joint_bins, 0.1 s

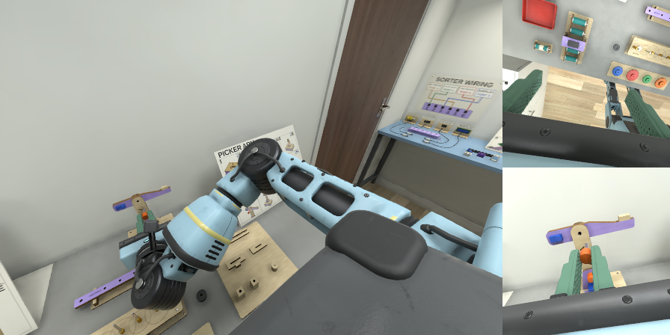R joints 102 8 -120 105 -1 -100 -60, 545 -15 189, 100 -5 -6, -5 -100 0, 14. L joints 5 128 25 102 130 -93 24, 373 400 418, 0 0 -100, 0 -100 0, 110. Torso joints 493. Base. Head -37 35. Camera 117 -53 578, 66 -49 -57, -60 -80 0

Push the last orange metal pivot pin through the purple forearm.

128 128 127 124 126 132 129 0 128 128 128 128 128 128 128 255 128 128 128 128 128 128
